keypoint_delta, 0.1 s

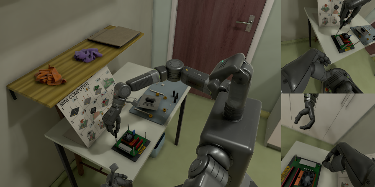R -130 853 725, 10 99 -11, -67 -1 -74, 1, tips 16 35 125, 16 58 126, 7 45 66, -10 42 59, -22 40 54. L -60 896 488, 69 62 37, 68 -37 -63, 20, tips 15 -29 124, 21 -64 125, 4 -64 125, -12 -65 122, -27 -67 109. Base. Camera 990, 0 64 77, 100 0 0

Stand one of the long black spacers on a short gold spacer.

R500504502496500496502500502t500508498i501492498m500500500r500500500l500500500 L500500500497502503503498497t500500500i500500501m500500500r500499500l500500500 B500500500
